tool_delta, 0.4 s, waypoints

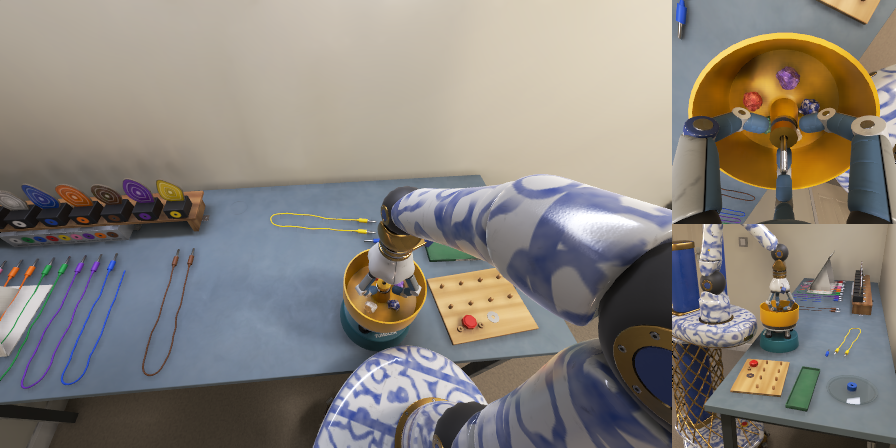R 105 574 275, 0 100 -1, -1 -1 -100, 38, tips 0 -27 133, 24 13 133, -23 13 133. Base. Head 19 52. Camera 753, 0 79 61, 100 0 0

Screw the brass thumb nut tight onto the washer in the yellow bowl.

R500500500501500494499t500500500i499500500m500500500 B500500500
